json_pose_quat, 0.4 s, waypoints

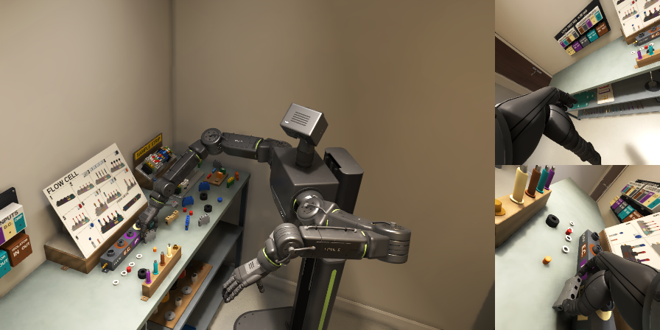R 610 -186 44, 0 0 -100, 78 63 0, 26, tips 13 12 104, 13 64 105, 6 37 61, -8 34 55, -18 33 49. L 362 466 350, 0 0 -100, -100 0 0, 81, tips 13 10 103, 18 -89 104, 3 -90 105, -11 -90 102, -24 -88 86. Base. Camera 589 1232 1193, -22 -84 -49, -97 21 8
{"right": {"position": [0.610, -0.186, 0.044], "rotation": [0.002, -0.432, -0.902, -0.002], "gripper": 0.026, "thumb": [0.013, 0.012, 0.104], "index": [0.013, 0.064, 0.105], "middle": [0.006, 0.037, 0.061], "ring": [-0.008, 0.034, 0.055], "little": [-0.018, 0.033, 0.049]}, "left": {"position": [0.362, 0.466, 0.350], "rotation": [0.001, 0.707, -0.707, 0.000], "gripper": 0.081, "thumb": [0.013, 0.010, 0.103], "index": [0.018, -0.089, 0.104], "middle": [0.003, -0.090, 0.105], "ring": [-0.011, -0.090, 0.102], "little": [-0.024, -0.088, 0.086]}, "base": [0.000, 0.000, 0.000]}

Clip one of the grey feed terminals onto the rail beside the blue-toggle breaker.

{"right": {"position": [0.610, -0.187, 0.085], "gripper": 0.011, "thumb": [0.014, 0.031, 0.101], "index": [0.015, 0.045, 0.101], "middle": [0.006, 0.037, 0.057], "ring": [-0.008, 0.034, 0.052], "little": [-0.017, 0.033, 0.046]}}
